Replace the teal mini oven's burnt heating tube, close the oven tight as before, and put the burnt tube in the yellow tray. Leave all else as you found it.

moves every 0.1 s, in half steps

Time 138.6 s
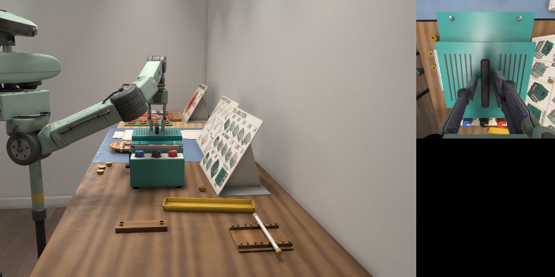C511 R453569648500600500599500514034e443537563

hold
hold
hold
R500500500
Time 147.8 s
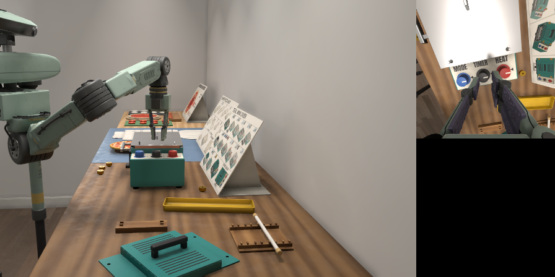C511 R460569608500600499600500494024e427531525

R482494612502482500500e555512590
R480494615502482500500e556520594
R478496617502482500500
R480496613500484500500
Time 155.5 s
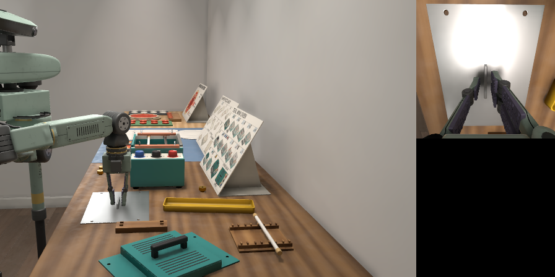C511 R435612552501600500599499515024e377555482

hold
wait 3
R498484500
R498466502500500500514
R500436510
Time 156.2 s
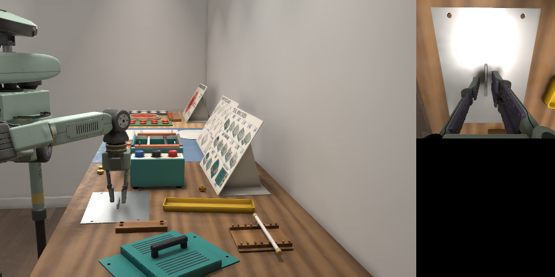C511 R435608552501600500599499515024e377554482

R502418522
R505408544
R509410565
R509424584
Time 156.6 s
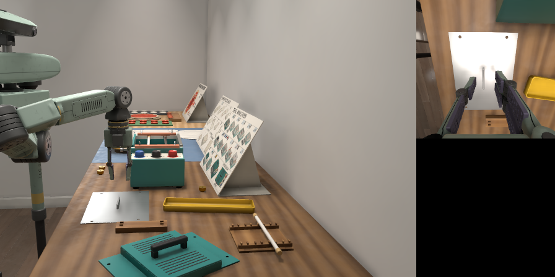C511 R436591560501600500599499515038e384543487

R511436595500502502500
R511446606500514502500e595458562
R512456610500528500500e608482566
R512464613502540500500e607488574
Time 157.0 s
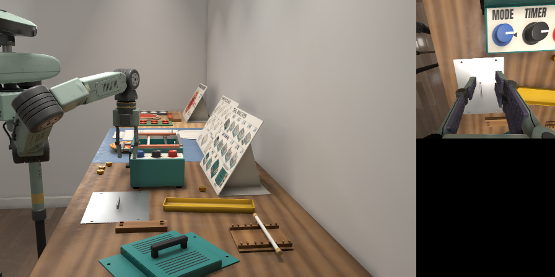C511 R438579581500600500600500506038e402534499

R512470613502544500500e603490583
R513474615502548500500e604502591
R513480615500552500500e591496599
R513484615500554500500e577494603
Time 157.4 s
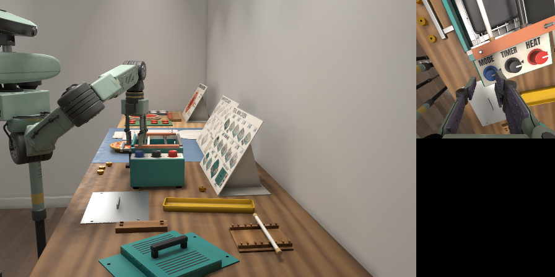C511 R441573604500600499596500472038e423532518

R512486613502554500500e565494603
R513488615502556498500e558498606
R515492615502556498500e552502611
R513494619502556498500e547510616
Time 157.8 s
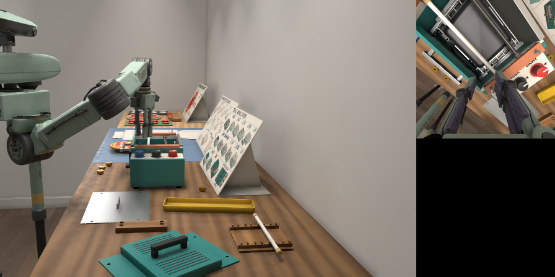C511 R443571628500600499579499438038e435531541

R513498617502556500500e537510614
R513500617502556500500e518496613
R515502615502552498500e512500610
R515504617502552498500e510512614
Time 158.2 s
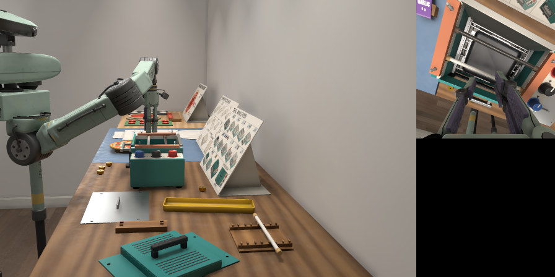C511 R446570651500600499550500413038e440532564

R515510617502550500500e502512615
R514516609502544498500e491506605
R514518597502538498500
R509524565502526498500
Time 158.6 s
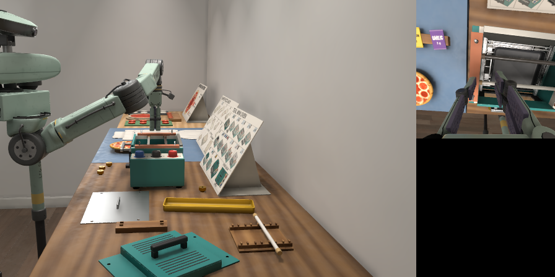C511 R448573674499600499521499402038e439534587

R508532535502514498500
R506538511
R504536501502502500500
R502524500
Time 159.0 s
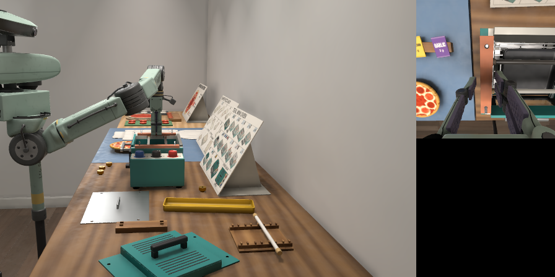C511 R449580679500600499514499401038e440536591

R502510500
hold
hold
R502494500
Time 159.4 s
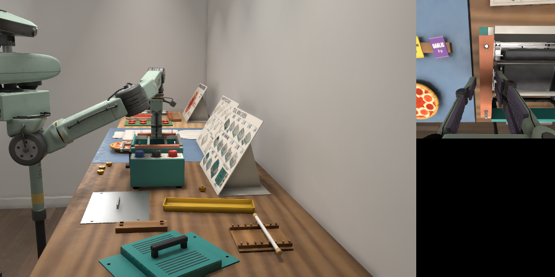C511 R449581679500600500514500401038e440537590

R504488499500500500478
hold
hold
hold
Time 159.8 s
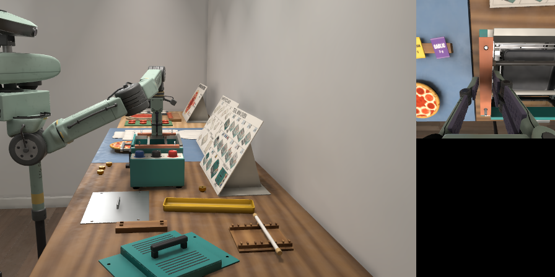C511 R449580679500600500514500401024e440536591

hold
hold
hold
hold
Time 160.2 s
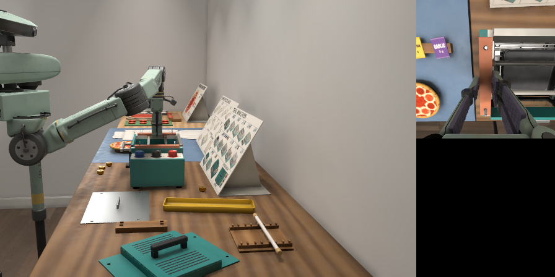C511 R449580679500600500514500401023e440536591

R500500500500500500490
hold
hold
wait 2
R500484500
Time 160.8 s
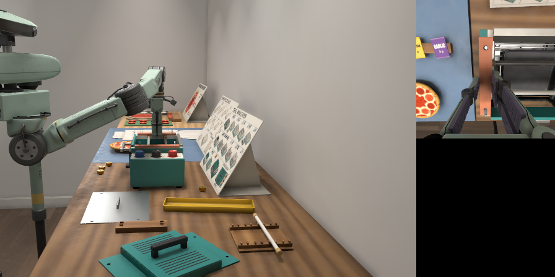C511 R449580679500600500514500401023e440536591

R500468500
R500456500
R500458498
R503460491
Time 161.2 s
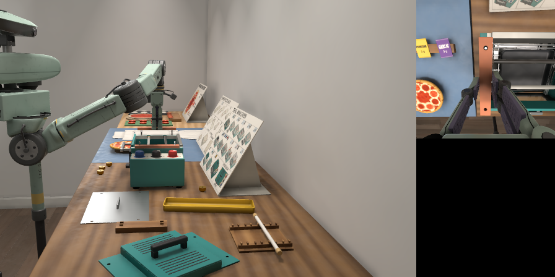C511 R449572678500600500514500401023e438533592

R507464481
R517472453
R528478423
R535486401500500500500
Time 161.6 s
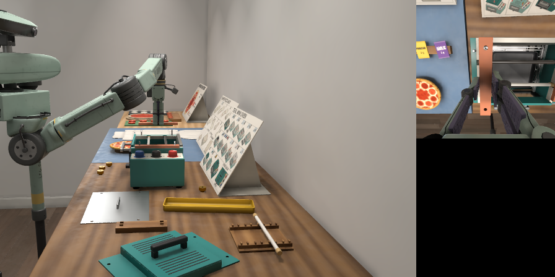C511 R452566670500600500514500401023e438530584

R538490395
R537496393
R539498392
R539502392
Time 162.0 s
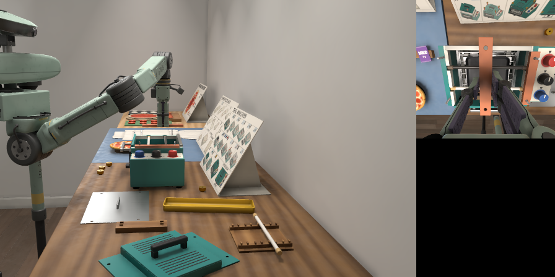C511 R460565648501600500514500401023e439530564

R541502390
R539506392500498500500
R538508395e491522416
R538512395
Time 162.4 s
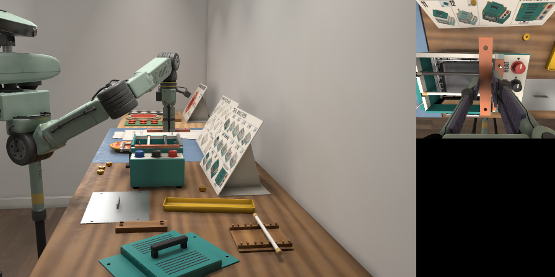C511 R468566626501600501515501401023e438533545

R539516390
R537520393498500500500
R538524395
R538532397
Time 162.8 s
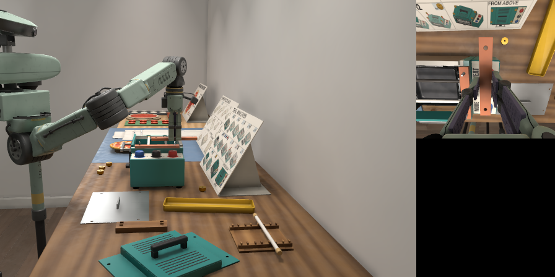C511 R476570604500600501515501401023e434538529

R536538399
R533550405
R532560412
R527576427e474524454
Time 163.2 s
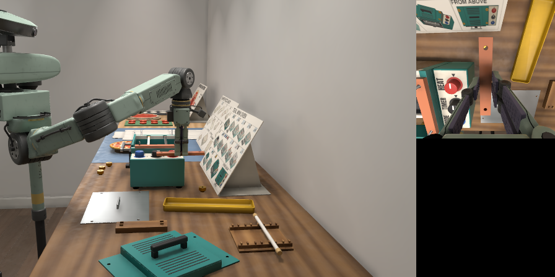C511 R483580584500600500515500401023e429545516

R523592440e475524457
R514602459
R509604478
R504596489500498500500
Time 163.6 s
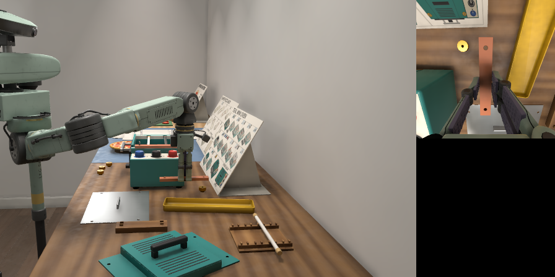C511 R486600575500600500515500401023e426552509

R501576496
R500552500
R500532502
R500516502
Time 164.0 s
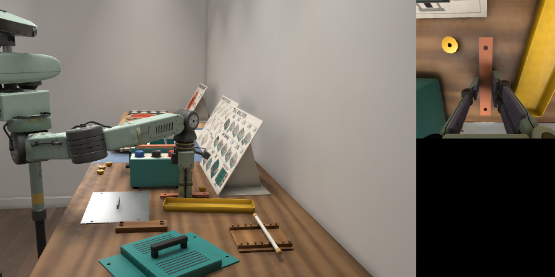C511 R487613575500600500516500401023e426558508

hold
hold
R500500500
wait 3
R500500500500500500515
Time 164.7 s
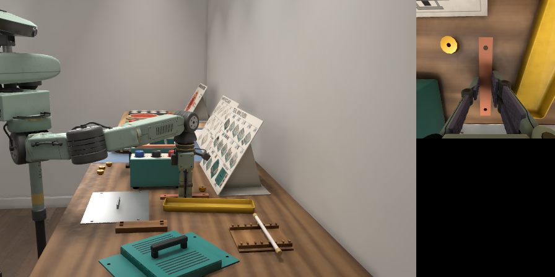C511 R487613575500600500516500401023e426558508

hold
hold
hold
hold
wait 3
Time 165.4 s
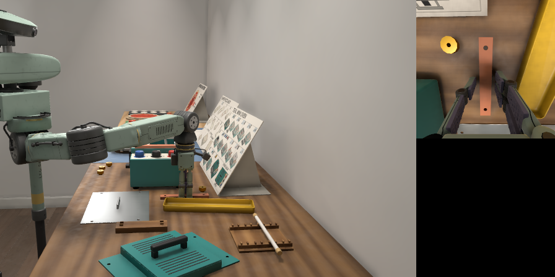C511 R487613575500600500516500401038e426558508

R500482500
R498460500
R498432502
R497418505
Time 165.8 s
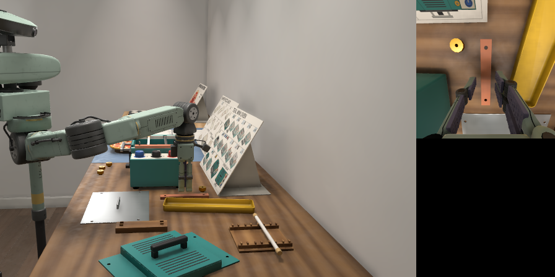C511 R486604575500600500516500401038e426555508

R490404514500502500500
R482400525
R474402539
R468412550
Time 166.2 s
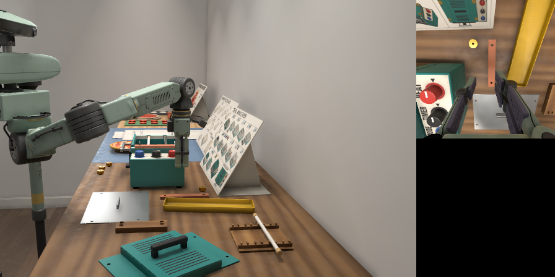C511 R482584581501600500515500401038e425544512

R459424561
R453434572
R446452578
R443466584500502500500
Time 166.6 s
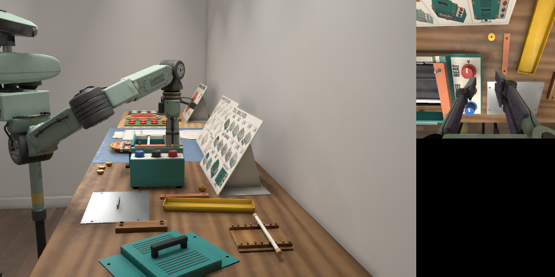C511 R472571596501600500515500401038e426535520

R439480589
R441492588e520484547
R445506584
R453520572e529510540
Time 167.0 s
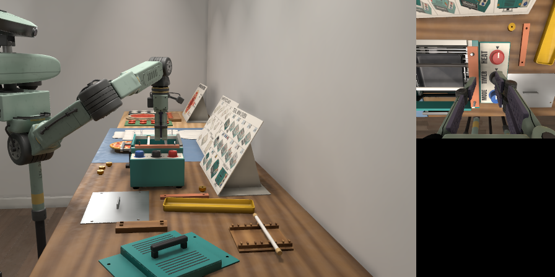C511 R461571613501600500514499401038e430531529

R467532548e532532525
R483538523e526538510
R497540507
R500534502
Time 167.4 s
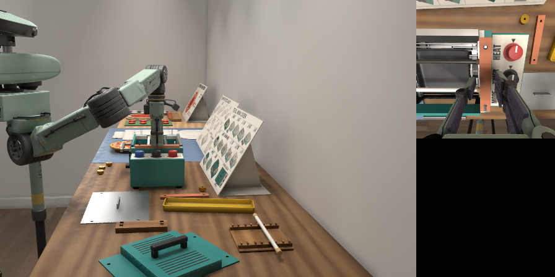C511 R457578618501600500514500401038e435536533

R500520500
R500508500
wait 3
R502498502500500500478
hold
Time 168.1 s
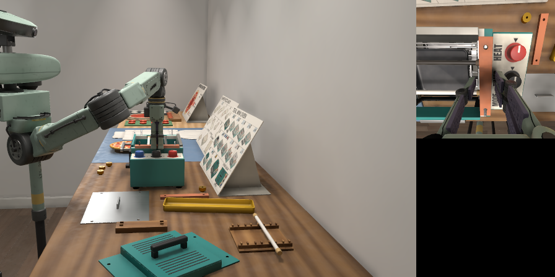C511 R458580618501600500514500401038e435538532

hold
hold
hold
hold
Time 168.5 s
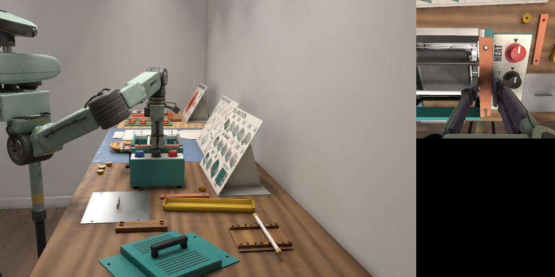C511 R458580618500600500514500401024e435537533

hold
hold
R500500500500500500490
hold
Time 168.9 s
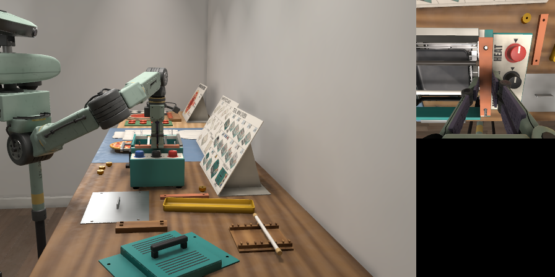C511 R458580618500600500514500401023e435537533

hold
hold
hold
R500484500
R500468500
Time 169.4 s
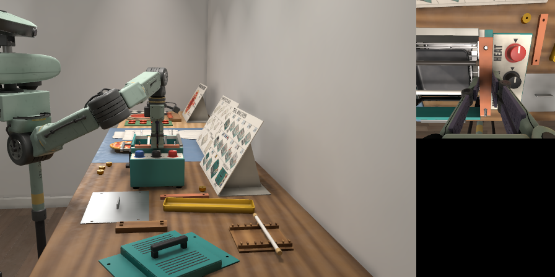C511 R458579618500600500514500401023e435537533

R500456500
R498456498
R495458493
R489462480
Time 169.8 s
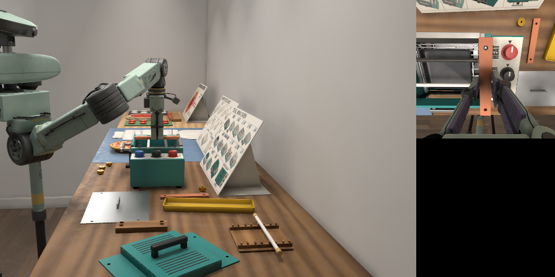C511 R457570618500600500514500401023e433533534

R474474452
R458488426
R449502409e458520414
R444514402
